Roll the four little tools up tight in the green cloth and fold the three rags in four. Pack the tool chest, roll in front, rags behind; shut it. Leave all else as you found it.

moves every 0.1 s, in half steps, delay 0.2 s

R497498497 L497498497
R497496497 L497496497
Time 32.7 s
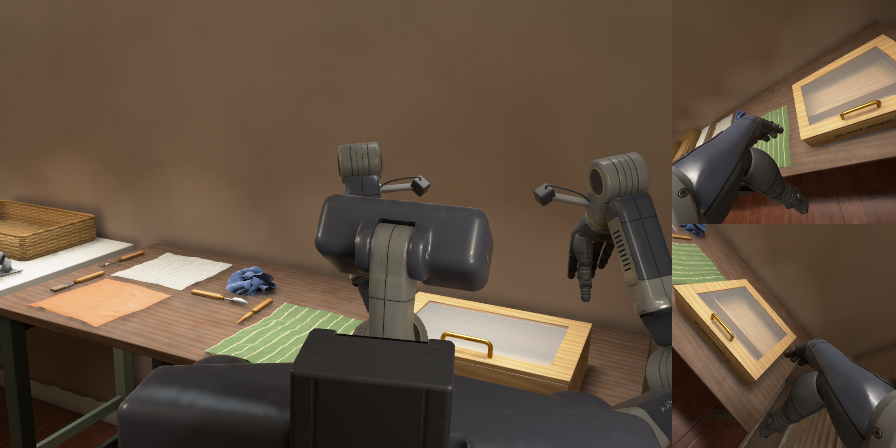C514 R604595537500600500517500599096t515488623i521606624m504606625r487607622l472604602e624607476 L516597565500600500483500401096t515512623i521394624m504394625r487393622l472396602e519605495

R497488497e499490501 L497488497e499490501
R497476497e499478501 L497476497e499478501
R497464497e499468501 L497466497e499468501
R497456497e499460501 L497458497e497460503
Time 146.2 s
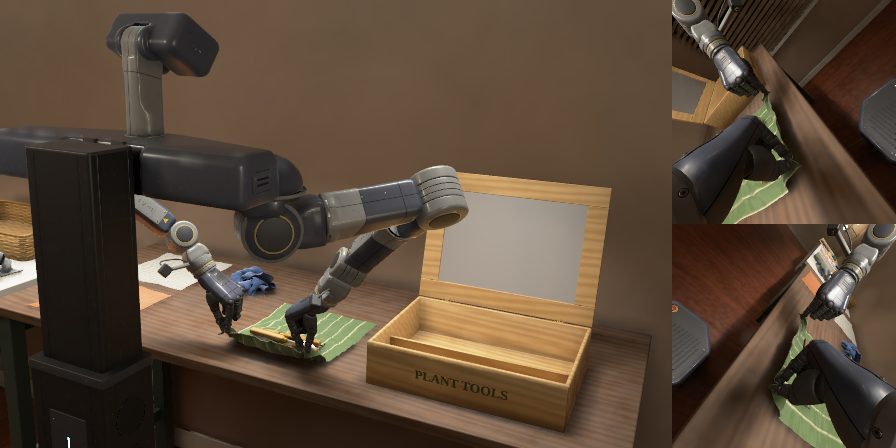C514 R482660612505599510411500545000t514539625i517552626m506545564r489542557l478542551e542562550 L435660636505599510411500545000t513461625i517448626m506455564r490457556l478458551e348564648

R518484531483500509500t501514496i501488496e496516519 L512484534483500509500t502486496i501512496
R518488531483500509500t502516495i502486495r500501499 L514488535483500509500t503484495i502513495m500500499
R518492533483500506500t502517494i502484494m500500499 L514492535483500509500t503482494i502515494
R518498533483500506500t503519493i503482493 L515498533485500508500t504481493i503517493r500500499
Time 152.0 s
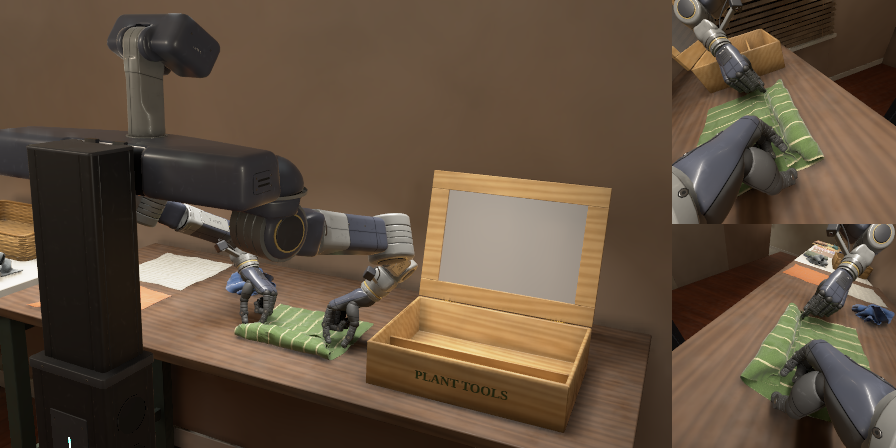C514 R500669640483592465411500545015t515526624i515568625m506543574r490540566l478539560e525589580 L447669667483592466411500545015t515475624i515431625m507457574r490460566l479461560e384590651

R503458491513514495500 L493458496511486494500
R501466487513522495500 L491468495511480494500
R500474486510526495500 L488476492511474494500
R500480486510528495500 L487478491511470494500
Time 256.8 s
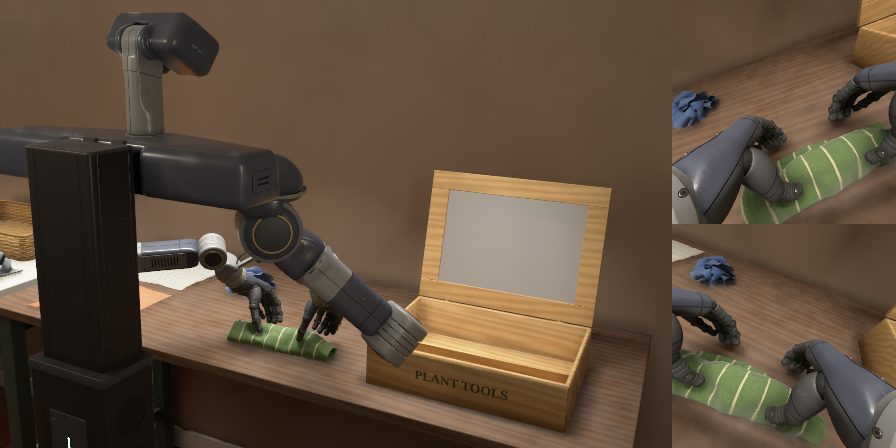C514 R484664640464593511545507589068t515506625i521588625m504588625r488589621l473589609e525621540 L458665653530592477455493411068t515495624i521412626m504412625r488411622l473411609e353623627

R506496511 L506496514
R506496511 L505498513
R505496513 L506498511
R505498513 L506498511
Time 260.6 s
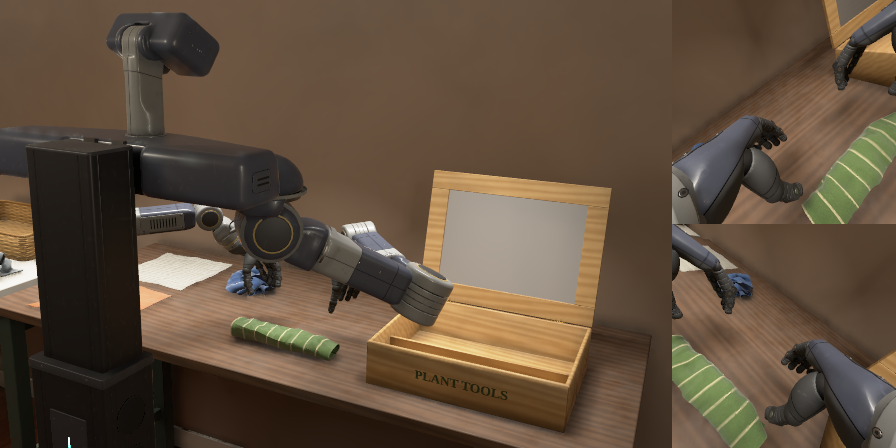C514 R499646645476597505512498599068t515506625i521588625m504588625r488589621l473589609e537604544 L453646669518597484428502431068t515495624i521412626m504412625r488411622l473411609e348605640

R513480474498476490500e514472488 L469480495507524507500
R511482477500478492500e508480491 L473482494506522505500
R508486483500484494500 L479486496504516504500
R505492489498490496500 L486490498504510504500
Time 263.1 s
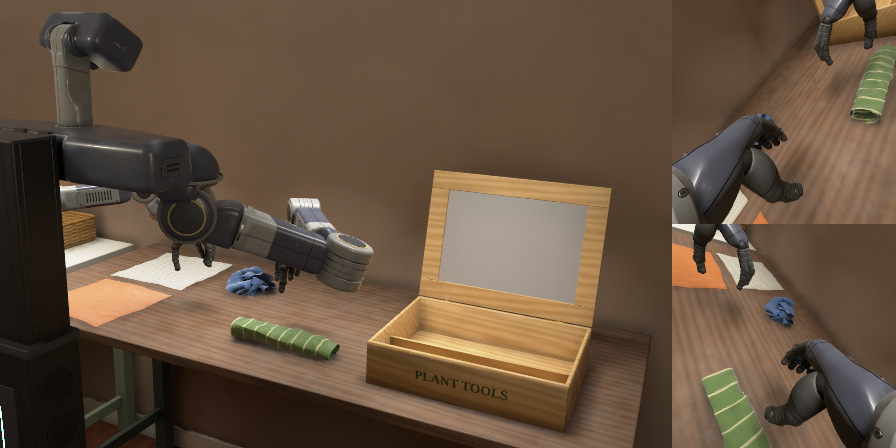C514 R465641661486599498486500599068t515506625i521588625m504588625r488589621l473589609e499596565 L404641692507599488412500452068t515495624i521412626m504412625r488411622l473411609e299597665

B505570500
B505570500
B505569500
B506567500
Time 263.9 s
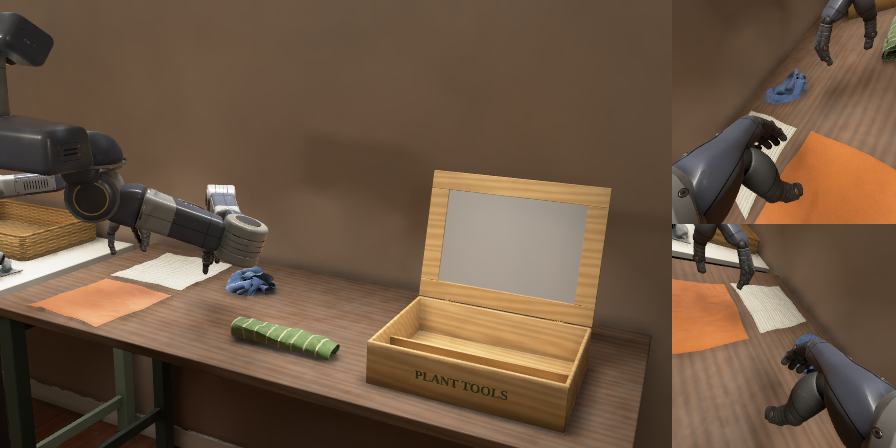C514 R413641692486599498486500599068t515506625i521588625m504588625r488589621l473589609e447596595 L352641723507599488412500452068t515495624i521412626m504412625r488411622l473411609e248597696

B504548501
B503542500
B503536500
B502529500
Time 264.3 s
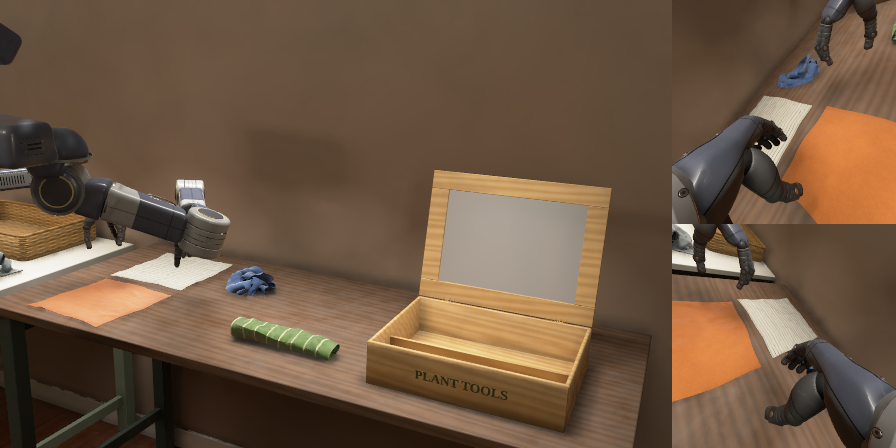C514 R389640707486599498486500599068t515506625i521588625m504588625r488589621l473589609e427596608 L329641737507599488412500452068t515495624i521412626m504412625r488411622l473411609e228597708

B502523500
B501516500
B501509500
hold
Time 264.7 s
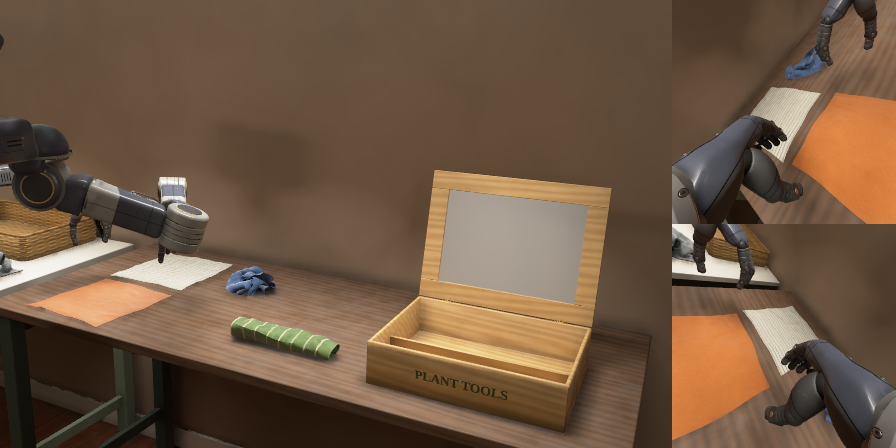C514 R378641714486599498486500599068t515506625i521588625m504588625r488589621l473589609e415596615 L317641744507599488412500452068t515495624i521412626m504412625r488411622l473411609e216597715

hold
hold
hold
hold
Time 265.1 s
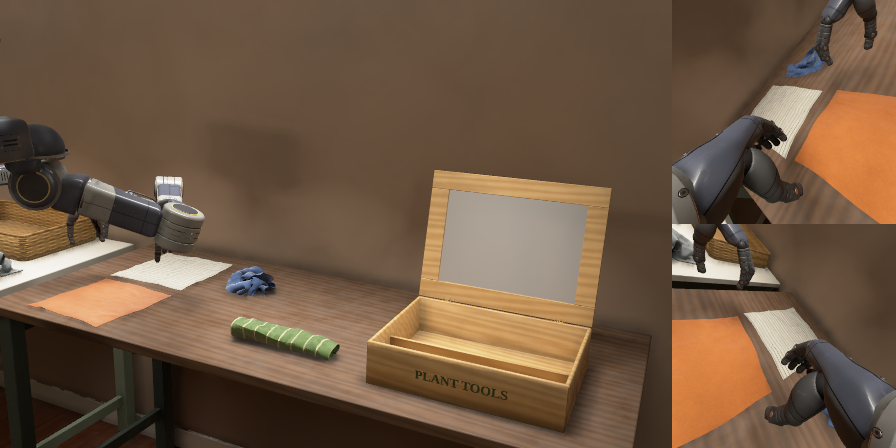C514 R376641715486599498486500599068t515506625i521588625m504588625r488589621l473589609e414596616 L315641745507599488412500452068t515495624i521412626m504412625r488411622l473411609e214597717

hold
hold
hold
hold
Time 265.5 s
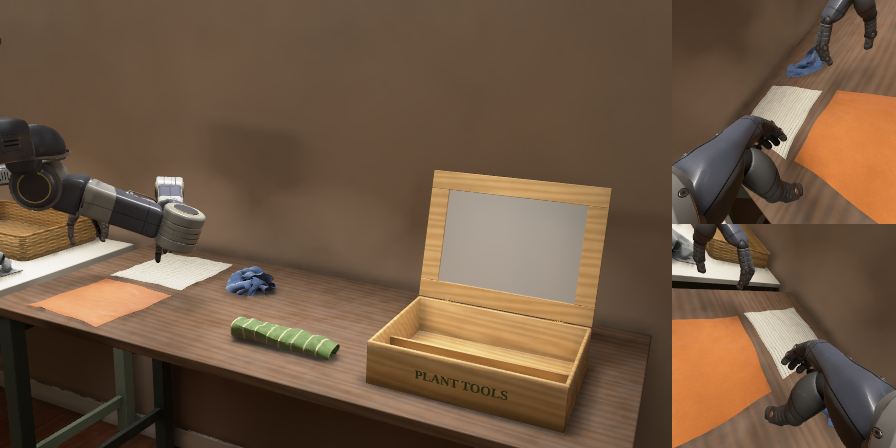C514 R376641715486599498486500599068t515506625i521588625m504588625r488589621l473589609e414596616 L316641745507599488412500452068t515495624i521412626m504412625r488411622l473411609e214597716

Li500499500
Lt501503500i499495500m500510498r500506499l499499500
Lt501510501i497489500m500531483r500528491l501515502
Lt500515499i495488499m501539464r502546468l505541491
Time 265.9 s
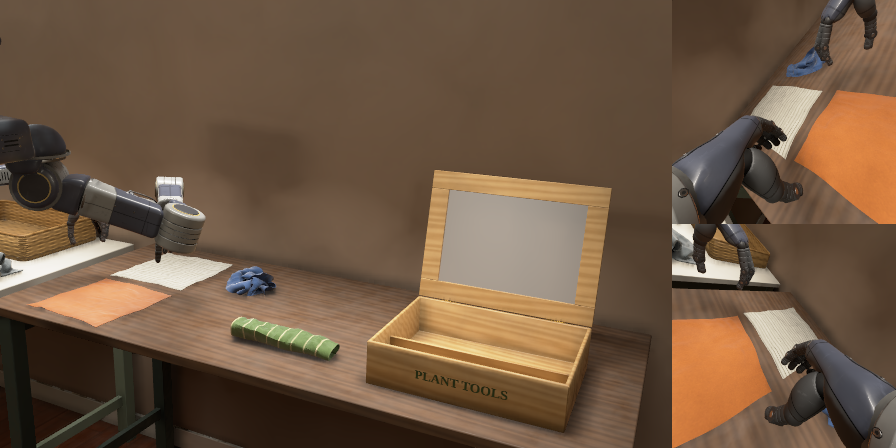C514 R376641715486599498486500599068t515506625i521588625m504588625r488589621l473589609e414596616 L316641745507599488412500452068t515495624i521412626m504412625r488411622l473411609e214597716

Lt500513498i496488498m502531454r502540452l507550466
Li497493498r502520459l504532451
Lt500504499m501504485r501504479l501508462
Lm501501496
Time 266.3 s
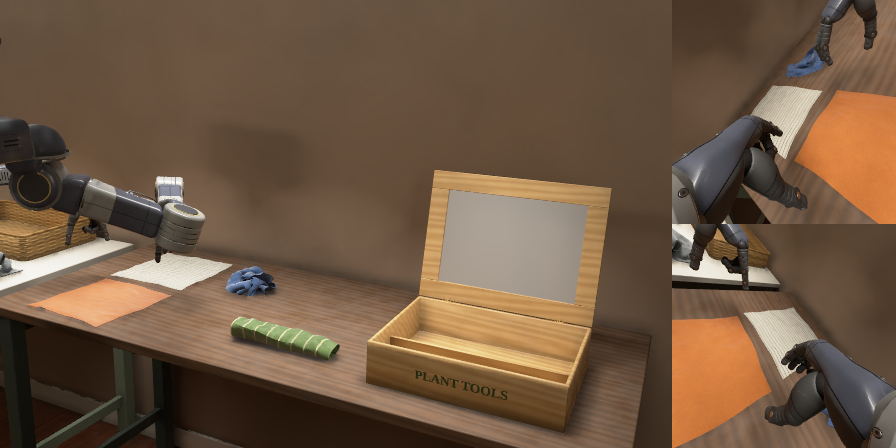C514 R376641715486599498486500599068t515506625i521588625m504588625r488589621l473589609e414596616 L316641745507599488412500452069t515510624i516396624m505455583r490460582l479460588e214597716

Lr500500498
Ri500501500 Lm500500499r500499496l500500498
Rt500496500i499505501m500488497r500494500l500501500
Rt500490500i497511500m500470484r500473492l502485502 Lr500500498
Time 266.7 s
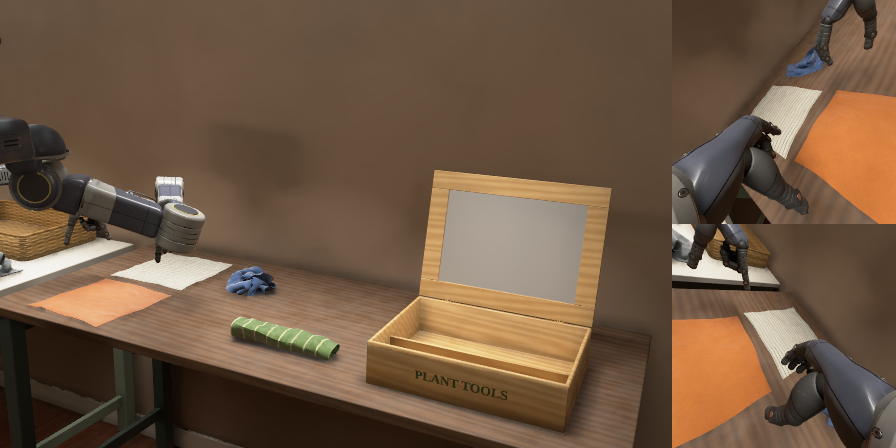C514 R376641715486599498486500599068t515506625i521588625m504588625r488589621l473589609e414596616 L316641745507599488412500452072t515512623i515394624m506457575r490461569l479461561e214597716

Rt500485499i495513499m501462466r502455469l506459491 Lr500500499
Rt500486498i495511498m502470456r502461452l507449466
Ri497507498m502485467r502480459l503468452
Rl501491465
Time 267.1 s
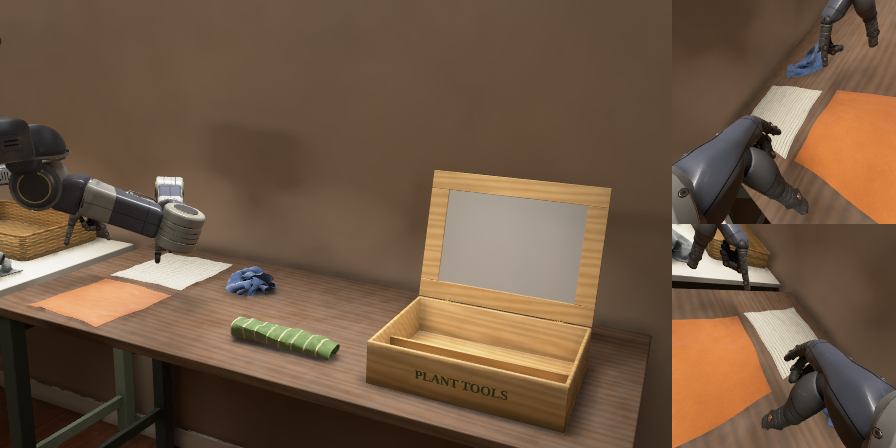C514 R376641715486599498486500599069t515493624i517601625m505552599r488550602l477558607e414596616 L316641745507599488412500452072t515512623i515394624m506456574r490460566l478461560e214597716

Rm500499495l500502485
Rr500500498
Rr500500498l501500498
Rr500500498l501500498
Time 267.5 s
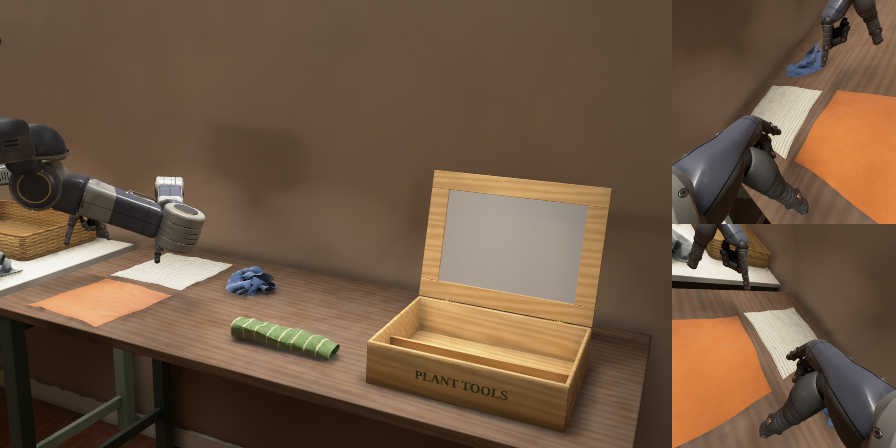C514 R376641715486599498486500599071t515488623i515603624m506543575r490540570l478538564e414596616 L316641745507599488412500452072t515512623i515394624m506456574r490460566l478461560e214597716

Rr500500498
Rr500500498l500500498
R497500497t500512502i500493501r500500498l500501498 L498500496t500494502i500506502
R496504493500504500500t500517502i500488501 L498504493500496500500t500488502i500511502
R494508489500508497500t500515501i500489500 L495508490501492501500t500489501i500512501
R492512485500512497500t500510500 L494512486503490503500t500489500i500511500
R490514482500514497500t500510499i500492499 L495516482503488503500t500491499i500510499
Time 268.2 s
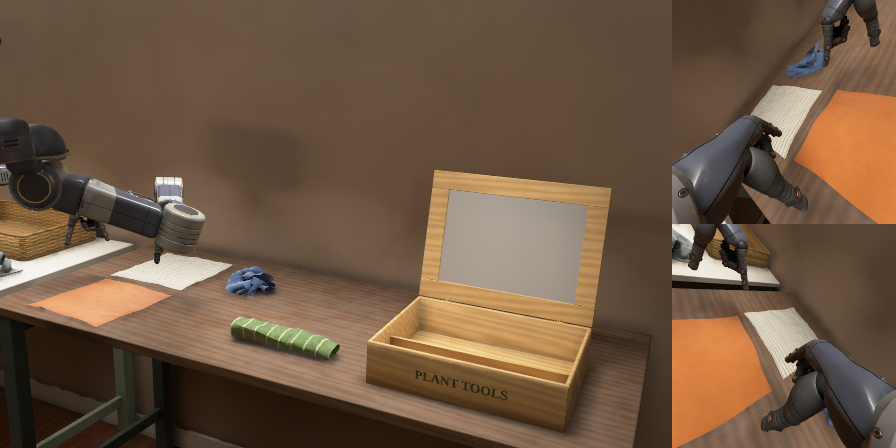C514 R376641714486599498487500599057t515498625i515596627m506543575r490540566l479539560e414596616 L316641745507599488413500451063t515507625i515400626m506456574r490460566l478461560e214598716

R488516481500516497500t500513500i500488500 L494518480503486503500t500490500i500511500
R488518481498518496500t500512500i500488500 L494518480503486503500t500488500i500512500
R488520481498518496500t500510500i500488500 L494520478503486503500t500488500i500513500
R487520479498516496500t500509500i500489500 L494520478503486503500t500490500i500512500e498512493
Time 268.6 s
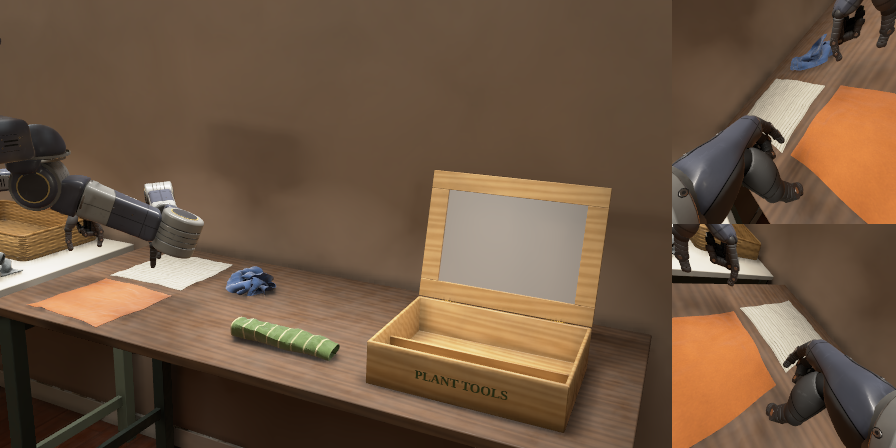C514 R374644711488599499497500600037t515512624i515584625m506543575r490540566l479539560e413598613 L314645742506599490417500444043t515493624i515415625m506456574r490460566l478461560e213600715

R487518479500516497500t500500499i500497500m500500499 L494520480503486503500t500491500i500505500
R487518479500516497500t500499500i500499500 L494518480503484503500t500496500i500502500
R489518479500518494500t500499500i500498500e491516497 L495518479503484503500t500498499i500505499m500500499r500500499l501500499
R489518479500518494500t500506500i500492499m500500499r500500499l500500499 L495520479503486503500t500499500i500502500m500499500r500499500l501500500
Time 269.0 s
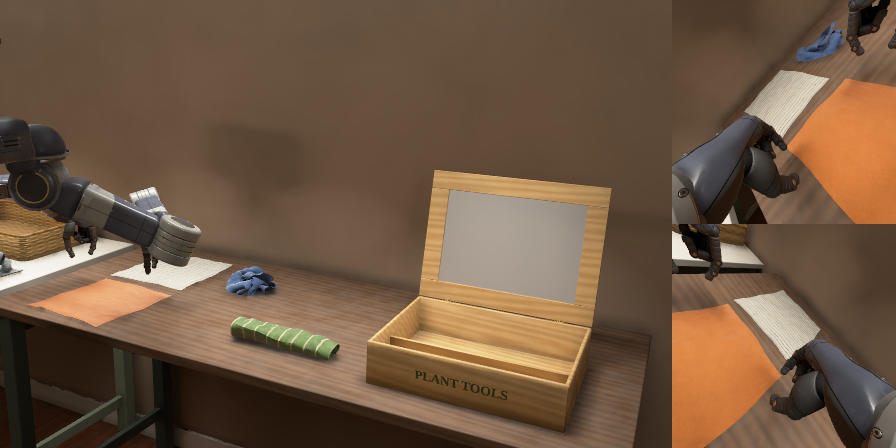C514 R372648707491600499508501600020t515522625i515571626m506543574r490540566l479539560e411602611 L313649738505600493423499436024t515482625i515428625m506457574r490460566l478461560e212603712

R488518481498516496500t500504500i500497500m500500501r500501500l500500499 L492520479503486503500t500498500i500502500m500499500r500499500
R488518481498516496500t500504499i500496499m500500501 L492520479503486503500t500493499i500505499m500500499r500500499l500500499
R487520479500518497500t500501500i500502500l500500501 L494520480502486504500t500499500i499500500m500501500r500501500l500499500
R487520479500518497500 L494520480502486504500t500496499i500504499
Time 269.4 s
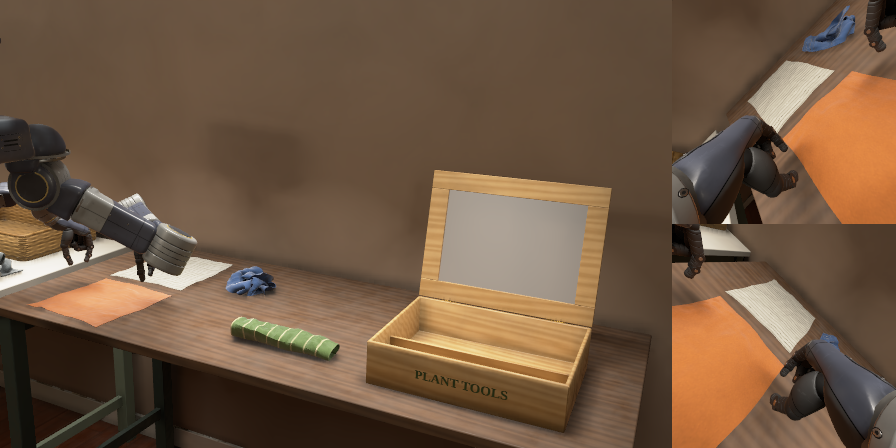C514 R370652703494600501522501598017t515523624i516567625m506543573r490540566l479539559e409607610 L312653734504600495431499428020t515478624i515431625m506456574r490460566l479461559e213608710

R488518481498516496500t500499501 L495518479503486503500t500501501i500498501m500500501r500500501l500500501e510518493
R488518481498516496500r500499500l501500500 L495518479503484503500e510518493
R487520479498516496500i499500500 L494520480503484503500
R488520481498516496500 L495522482503486503500
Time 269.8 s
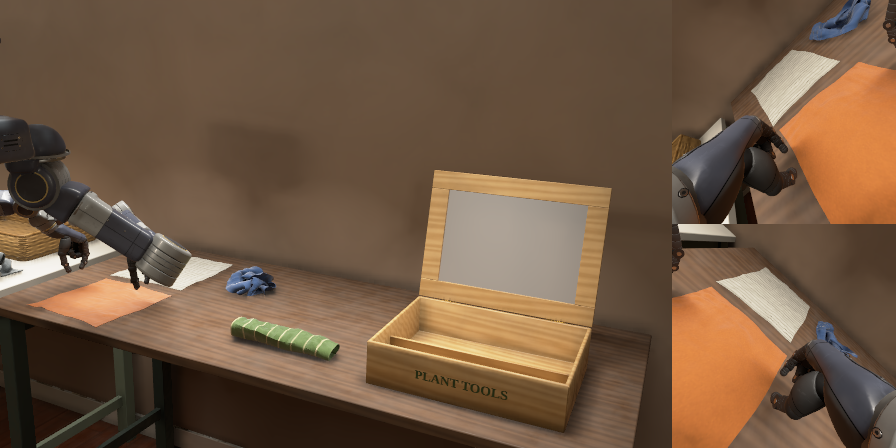C514 R367657699496600501536501593016t515525624i516569625m506543574r490541566l478539560e406612609 L311658730502600498440499420014t515474624i515434625m506457574r490460566l479460559e214613707

R491522483500516494500 L497522486503490503500
R491524486500514497500 L497522489501494501500
R494526492 L497524492
R497528494e497504497 L497526494
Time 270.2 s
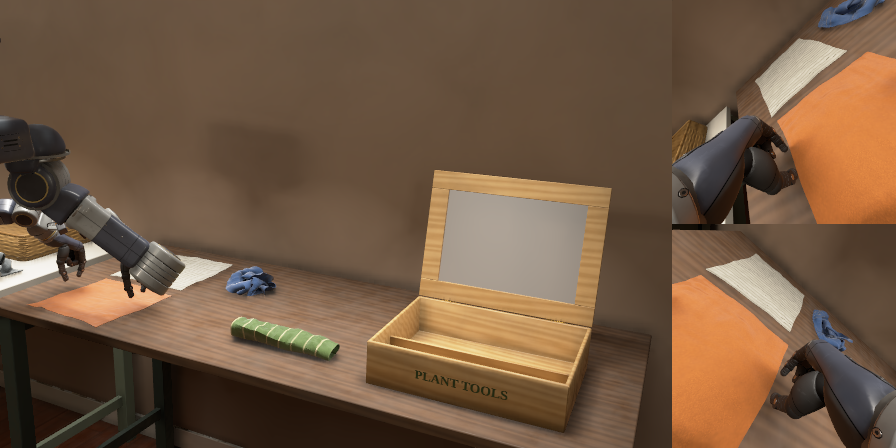C514 R365662695500600500547500588017t515524625i515569625m506543574r490540566l479539560e402618610 L310663726500600500449500414016t515475625i515431626m506457574r490460566l479461560e217617704

R498526496 L499524499
R500522497 L499520499
R499518499 L499514499
R500510497 L499508499
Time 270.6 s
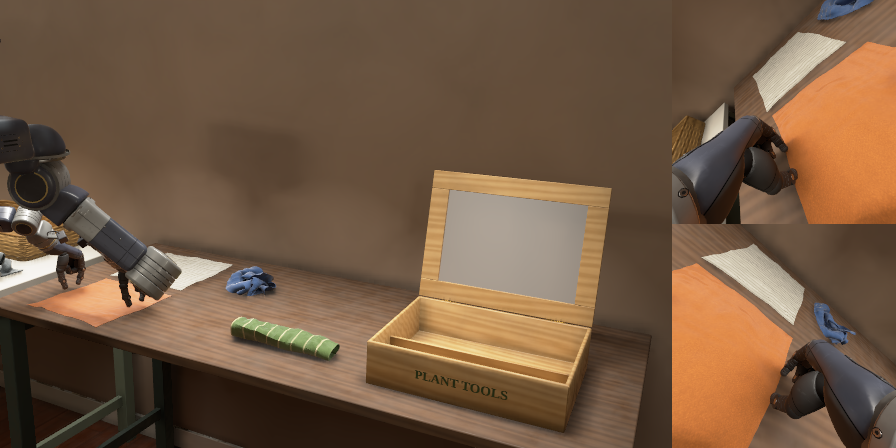C514 R364668694500600500550500587017t515524625i515569625m506543574r490540566l479539560e400619609 L309668726500600500450500413016t515475625i515431626m506457574r490460566l479461560e216619702

L499504499
R499500499
hold
hold
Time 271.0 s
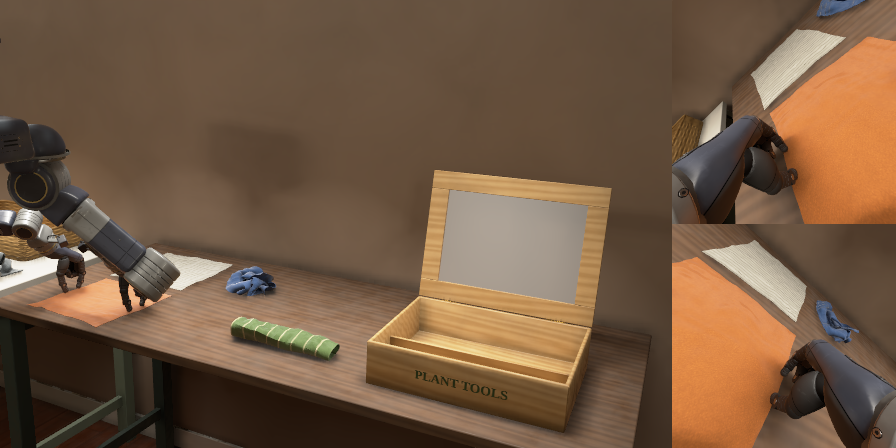C514 R364671694500600500550500587017t515524625i515569625m506543574r490540566l479539560e400620608 L309671726500600500450500413016t515475625i515431626m506457574r490460566l479461560e216620702

R500502497 L501502499
R500506497 L501506499
R500508500 L500508497
R500508500 L499508499
